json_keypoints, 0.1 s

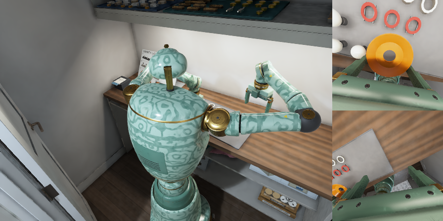R 370 -336 1087, -2 0 -100, -39 -92 1, 110. L 365 27 943, 0 1 -100, -15 -99 -1, 108. Base. Camera -541 -443 1772, 62 48 -63, 54 -83 -10
{"right": {"points": [372.4, -336.2, 1206.9, 395.5, -276.4, 1086.4, 344.7, -396.1, 1087.4]}, "left": {"points": [364.5, 24.8, 1063.2, 355.5, -36.5, 942.2, 374.4, 89.7, 944.1]}, "base": [0.0, 0.0, 0.000]}

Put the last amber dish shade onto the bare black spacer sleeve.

{"right": {"points": [372.5, -335.3, 1207.2, 395.6, -275.6, 1086.6, 344.8, -395.3, 1087.8]}, "left": {"points": [379.7, 66.5, 1076.7, 371.3, 10.0, 955.8, 385.7, 127.1, 957.7]}, "base": [0.0, 0.2, 0.000]}
